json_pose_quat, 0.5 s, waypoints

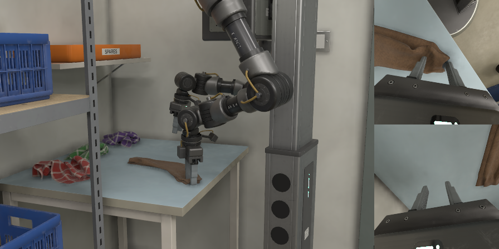R 424 -127 882, 17 3 -98, -16 99 0, 42. L 163 198 795, 5 -5 -100, -73 68 -7, 50. Base. Camera -557 1397 1236, 51 -84 -18, -85 -52 -1
{"right": {"position": [0.424, -0.127, 0.882], "rotation": [0.088, -0.079, 0.993, 0.006], "gripper": 0.042}, "left": {"position": [0.163, 0.198, 0.795], "rotation": [0.015, -0.400, 0.916, -0.032], "gripper": 0.050}, "base": [0.000, 0.000, 0.000]}

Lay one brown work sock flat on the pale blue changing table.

{"right": {"position": [0.424, -0.128, 0.881]}, "left": {"position": [0.163, 0.198, 0.794], "rotation": [0.015, -0.401, 0.916, -0.033], "gripper": 0.048}}
